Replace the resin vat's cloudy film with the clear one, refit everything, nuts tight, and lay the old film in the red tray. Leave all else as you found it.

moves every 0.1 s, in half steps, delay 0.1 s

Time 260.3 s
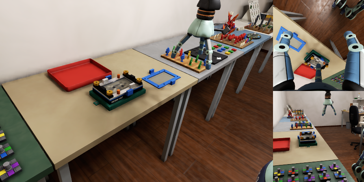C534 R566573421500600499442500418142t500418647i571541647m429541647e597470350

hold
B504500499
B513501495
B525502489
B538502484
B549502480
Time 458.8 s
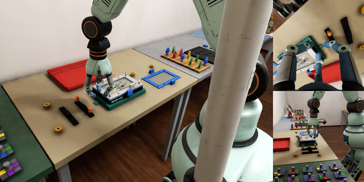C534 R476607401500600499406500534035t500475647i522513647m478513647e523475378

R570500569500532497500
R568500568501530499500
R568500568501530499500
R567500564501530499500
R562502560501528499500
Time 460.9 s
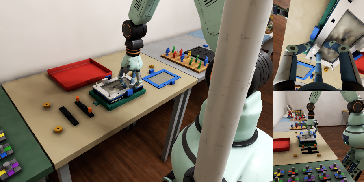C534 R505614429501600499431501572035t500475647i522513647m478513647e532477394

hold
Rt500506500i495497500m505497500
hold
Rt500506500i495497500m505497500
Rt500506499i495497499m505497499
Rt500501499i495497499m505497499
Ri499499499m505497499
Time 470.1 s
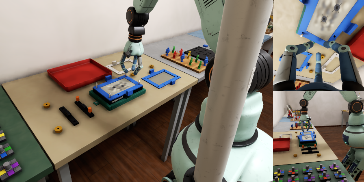C534 R505607447498600500431499572034t500475647i522512647m478513647e536479399

R494502393
R493504402499500499500
R493508420499498499500
R496510445497498497500
R499506472499500499500
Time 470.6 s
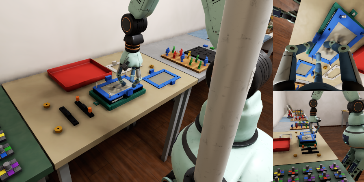C534 R503608421500600500430500572034t500475647i522512647m478513647e536472386

hold
R500500500
hold
hold
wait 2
R500518500
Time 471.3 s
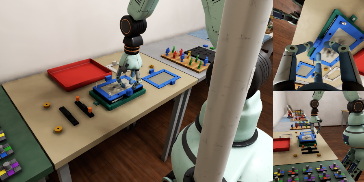C534 R503608419501600500430501572034t500475647i522512647m478513647e535472385

R500532500
R500534500497500500500
R500528500
R500516500
hold
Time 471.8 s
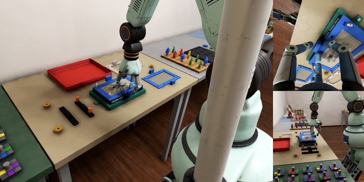C534 R503615419501600498430502572034t500475647i522512647m478513647e531475390

hold
hold
Rt500506500i494497500m505497500
Rt500512500i489494500m511494500
Rt500512500i489494500m511494500
R500502500t500503499i495497498m504497498
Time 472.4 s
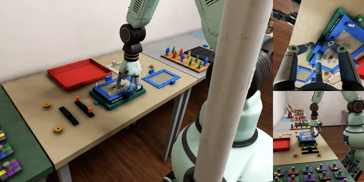C534 R503616419501600498430502572019t500483647i515509647m484509647e531476390

R500502500t500512492i485490489m515491489
Rt500523484i473483476m526484477
Rt500528481i471481473m529481474
Ri477482479m521482481
Rt500528482i478480479m521481481
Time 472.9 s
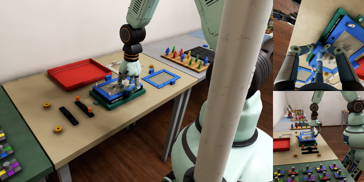C534 R503616419501600498430502572006t500486645i506507642m494507641e531476390

hold
Rt500528481i478479479m520480481
hold
R500500500503502503500
R501498499504502504500
R503492500t500528482i479479479m519479481
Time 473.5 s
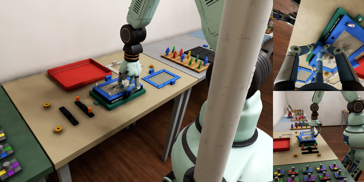C534 R503616419500600499431500572006t500486645i506507643m495507642e531476390

R500486500
R500490500
R500496500t500528481i480478479m518479482
hold
hold
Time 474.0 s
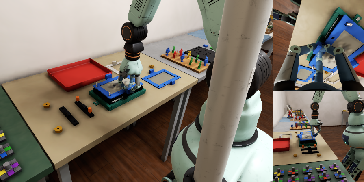C534 R503614419499600500431499572006t500485645i506507643m495507642e533474388

hold
R500494500i481478480m517478482
R499488501
R499478501t500529480i482477480m516478483
R500468500
R500462500
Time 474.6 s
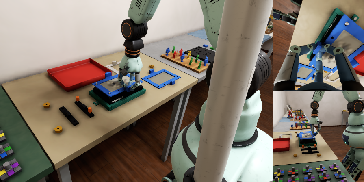C534 R503610419499600500431499572006t500485645i506506643m495507642e534473387

R500464500i483477481m515478484
R500478500
hold
Rt500530479m514478484
hold
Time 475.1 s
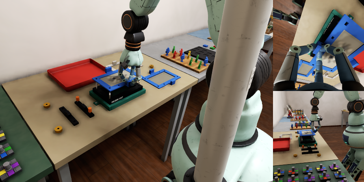C534 R503604419499600500431499572006t500485645i506506643m494506642e538469383

Ri484477482m513477484
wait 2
R484500512i485477482m512477485
R466500525
R448500538500498500500t500528482i474483475m525483476
R435500547
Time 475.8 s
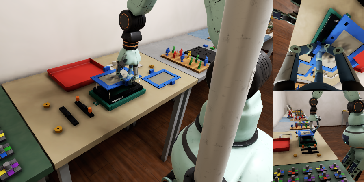C534 R500604421499600500431499572006t500484645i506506643m494506642e536471384

R427502554
R423500555501498501500
R422500556
R420500558
R420500560
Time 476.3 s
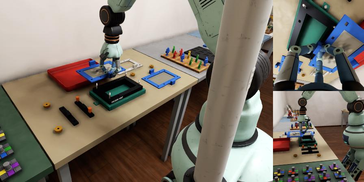C534 R480605436499600500430500571006t500485645i505507643m495507642e525481393

R421500559503498500500
R422502556
R422506556
R429522552503498503500
R441536545
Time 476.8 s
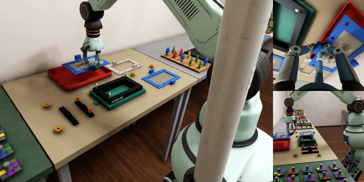C534 R458606452500600500429500571006t500485645i505507643m495507642e513497402

R463542528i475481475m524481476
R484540512
R496524504
hold
R500500500
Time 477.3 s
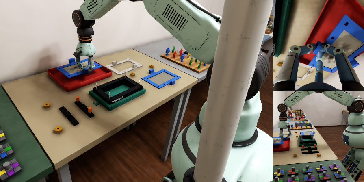C534 R449615459499600501429499570006t500485645i505507643m495507642e507510407

hold
hold
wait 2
R493514504
R487528509500502500500
R488538508
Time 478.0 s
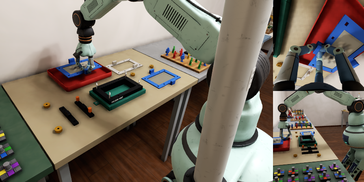C534 R448616459499600501429498570006t500485645i505507643m495507642e506512407

R494540502499502501500
R500532500
R500522500
R501512499
hold
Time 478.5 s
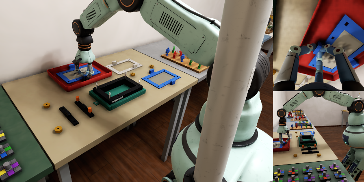C534 R447626460499600500430499571006t500485645i505507643m495507642e504519409

R500502500i475480475m523481477
hold
Rt500521488i480485483m519486484
Rt500508496i493494495m507494495
Rt500499500i501500500m499500500
Rt500497500i502501500m498501500
R500502500t500496500i503502500m497502500
hold
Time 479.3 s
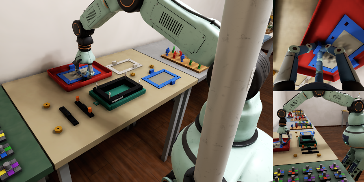C534 R447626460499600500430499571011t500482645i507508643m493508643e504519409

hold
Rt500501500i505501501m496501501
Rt500499501i507502502m493501503
Rt500498501i508502502m492501503
Ri506501503
R500500500i505501502m494502502
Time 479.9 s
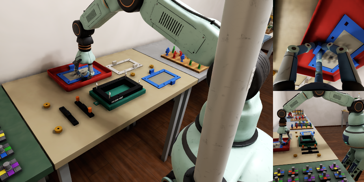C534 R447626460498600501430499571022t500479646i516511645m486510644e504519409

Ri504501502
Rm496502501
Ri503501501m497501501
R500500500t500497500i506503501m494503501
R500488500i507503502m494503502
R500474500i506503501m494502501
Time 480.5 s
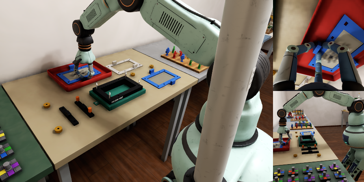C534 R447625460499600500430499571032t500477646i521512647m479512646e504518409

R503458500i501500500m499500500
R511444501i498499499m502499499
R535436504499500499500
R561438505
R586458504m501500500
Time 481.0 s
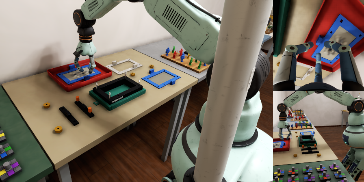C534 R450613460499600500430499571035t500475646i522513647m478513646e508509407

R600482505
R609494505
R607498506500500497500
R606500505
R609500505
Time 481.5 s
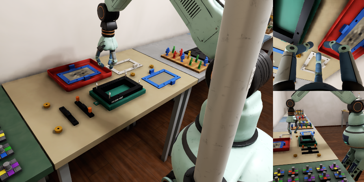C534 R480607462499600500430499571034t500475646i522513646m479513646e525491406

R609498505
R607498506
R607500506
R607500506
R606500505497502497500
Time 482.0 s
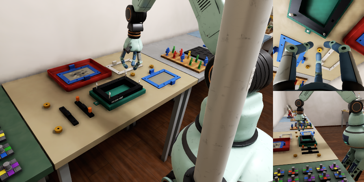C534 R510607463499600500430499571034t500475646i522513646m479513646e539483406

R609500505
R609500505500500497500
R607498506
R607500506
R604506506
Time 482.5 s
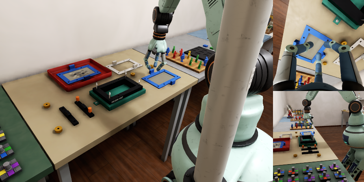C534 R537607464500600500430500572034t500475646i522513646m479513646e549479406

R595524504
R581542503
R551550503
R523546501500500497500
R507528499
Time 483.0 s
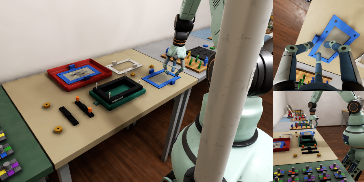C534 R560614465500600499430500572034t500475646i522513646m479513646e558482412

R500508500
hold
hold
hold
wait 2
R499516496500502500500
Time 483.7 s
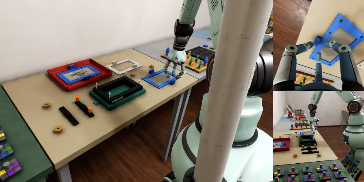C534 R561618465501600499430501572034t500475646i522513646m479513646e558484415

R499532493
R500536494
R500530497
R500516500
R500504500
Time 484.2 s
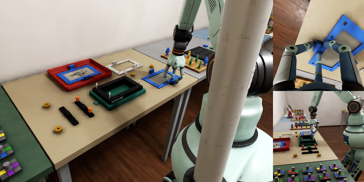C534 R561625464501600499431501572034t500475646i522513646m479513646e558488418

hold
hold
Rt500505500i495497500m504497500
Rt500511500i490494500m510494500
Rt500511500i490494500
Rt500503500i497499500m503498500
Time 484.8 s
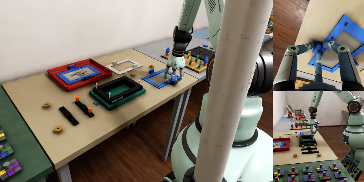C534 R561626464501600499431501572025t500480646i518510647m482510647e557488419

Rt500506496i490494494m509494494
R500502500t500518488i478486482m522486483
Rt500527481i469480471m531481472
Rt500527482i476482478m524482478
Rt500528482i478481481m521481481
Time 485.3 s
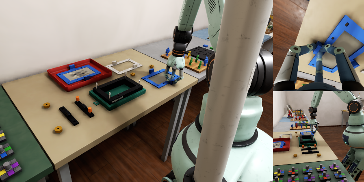C534 R561626464501600499431501572006t500485645i506507642m494507642e557488419

Ri479480481
Rm520480481
hold
Rt500528481i480479480m520480480
R500496500t500527483i475482476m524482477
R500486500
R500470500
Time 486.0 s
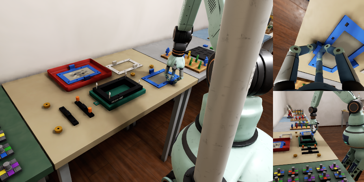C534 R561626464501600499431501572006t500485645i505507642m494507642e557488418

R499450499
R493436495
R478428485
R459426469
R440446454
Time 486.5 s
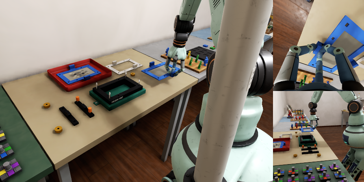C534 R559612463501600499431501572006t500486645i505507642m494507642e557480409

R427474442
R421492439
R419498438499500501500
R417500437
R419500436
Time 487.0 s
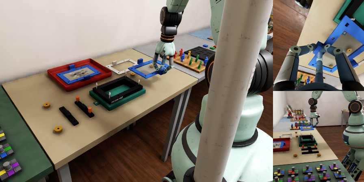C534 R539604448501600500431501572006t500486645i505507642m494507642e550472395

R419500436
R420500437
R421500439
R427500445
R442500455
